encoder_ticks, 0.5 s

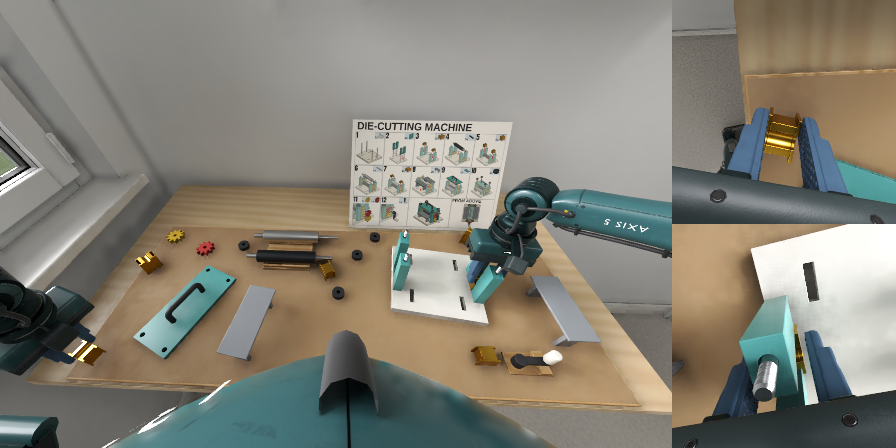R joints 86 60 -105 102 -93 76 50, 426 -307 70, -8 0 -100, 13 99 -1, 35. L joints 97 107 -120 127 -117 75 -80, 256 474 68, 3 18 -98, 96 -27 -1, 26. Torso joints 460. Base. Camera 111 3 541, 71 2 -71, 3 -100 0
3026,2734,857,3210,995,2912,2612,35,3151,3262,682,3491,719,2904,1143,26,460,0,0,2048

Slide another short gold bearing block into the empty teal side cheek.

3118,2746,924,3255,1067,3043,2637,35,3193,3132,811,3608,847,3053,1176,0,461,0,0,2048
